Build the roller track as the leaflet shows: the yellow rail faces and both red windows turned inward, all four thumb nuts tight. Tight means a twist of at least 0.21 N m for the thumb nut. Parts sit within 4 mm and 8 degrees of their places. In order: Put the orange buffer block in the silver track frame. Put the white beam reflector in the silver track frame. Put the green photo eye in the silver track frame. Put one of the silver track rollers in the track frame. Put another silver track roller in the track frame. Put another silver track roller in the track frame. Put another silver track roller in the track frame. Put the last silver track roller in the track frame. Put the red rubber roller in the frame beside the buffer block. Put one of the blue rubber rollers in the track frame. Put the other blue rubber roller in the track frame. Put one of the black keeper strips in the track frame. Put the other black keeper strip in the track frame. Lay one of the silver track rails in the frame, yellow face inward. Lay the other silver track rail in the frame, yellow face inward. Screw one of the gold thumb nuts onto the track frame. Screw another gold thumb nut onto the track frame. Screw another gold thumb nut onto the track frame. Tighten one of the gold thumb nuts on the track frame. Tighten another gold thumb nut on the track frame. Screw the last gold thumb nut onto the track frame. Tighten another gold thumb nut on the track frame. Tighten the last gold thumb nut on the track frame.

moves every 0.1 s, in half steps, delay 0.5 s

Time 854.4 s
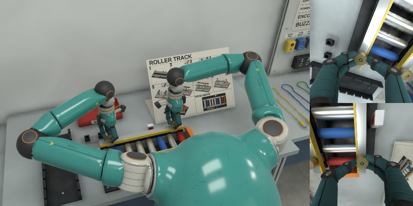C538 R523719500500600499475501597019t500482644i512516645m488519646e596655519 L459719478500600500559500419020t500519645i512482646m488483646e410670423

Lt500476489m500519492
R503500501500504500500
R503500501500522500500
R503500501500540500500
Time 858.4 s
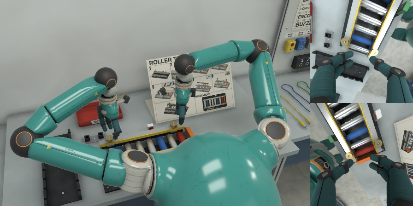C538 R530693482501600501505499600038t500472645i512528646m488527647e598638512 L465693460500600501557501418038t500528646i512473647m488473646e411659414

hold
hold
hold
hold
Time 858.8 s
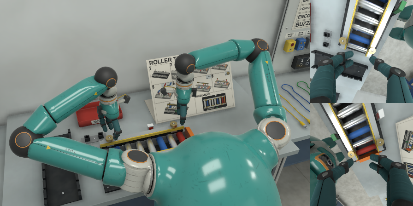C538 R530693481501600500504500600038t500472645i512528646m488527647e597638512 L465693459500600500557500418038t500528646i512473647m488473646e411659414

hold
hold
hold
hold
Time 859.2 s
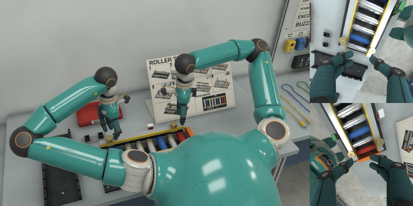C538 R530693481501600500504500600038t500472645i512528646m488527647e597638512 L465693459500600500557500418038t500528646i512473647m488473646e411659414

hold
hold
hold
hold
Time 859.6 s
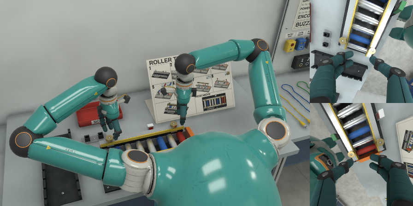C538 R530693481501600500504500600038t500472645i512528646m488527647e597638512 L465693459500600500557500418038t500528646i512473647m488473646e411659414

done
